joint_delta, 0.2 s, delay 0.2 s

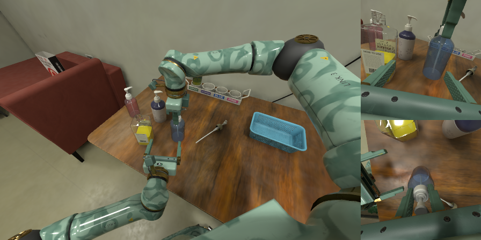R joints 106 32 -102 98 -115 97 155, 507 -136 171, -1 -1 -100, 87 -49 -1, 30. L joints 44 17 -91 107 -26 -78 -72, 457 -67 94, 90 -41 -13, -42 -91 -2, 104. Torso joints 273. Base. Head -20 48. Camera 167 -27 556, 63 -23 -74, -34 -94 0

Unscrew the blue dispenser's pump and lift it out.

R456474492481478464505494 L488441496435486503506500 B500500500 E501500
